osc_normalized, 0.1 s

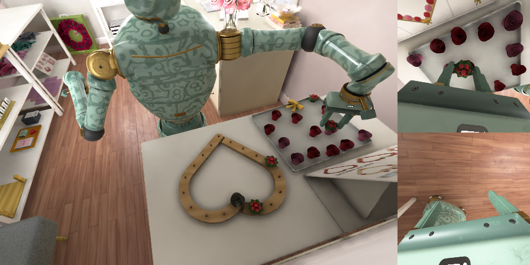R -88 -485 698, -17 -6 -98, -93 -32 19, 110. L 487 513 885, -1 1 -100, -45 -89 0, 45. Base. Camera 833 1 1398, -63 8 -77, 20 98 -6

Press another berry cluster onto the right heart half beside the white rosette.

[0.000, 0.000, 0.000, 0.000, 0.000, 0.000, -1.00, 0.061, -0.142, 0.002, 0.003, -0.001, -0.007, 0.40, 0.000, 0.000, 0.000]
